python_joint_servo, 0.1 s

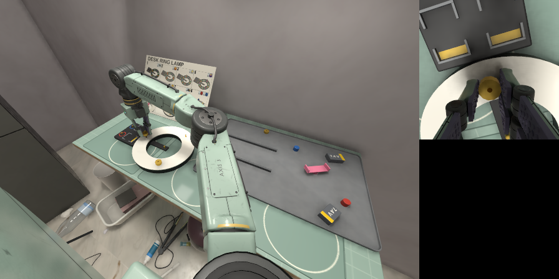R joints -29 96 -82 59 91 -100 -165, 571 556 61, 0 0 -100, 96 -29 0, 22. Torso joints 585. Base. Head 28 43. Camera 229 40 520, 64 35 -68, 47 -88 0
arm.servo_j([-0.500, 1.671, -1.431, 1.027, 1.587, -1.740, -2.884])
arm.gripper.move(0.022)
torso.move(0.585)
base.move(0.000, 0.000, 0.000)
head.move(0.495, 0.750)

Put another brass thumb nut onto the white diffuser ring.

arm.servo_j([-0.495, 1.661, -1.445, 1.038, 1.586, -1.722, -2.881])
arm.gripper.move(0.013)
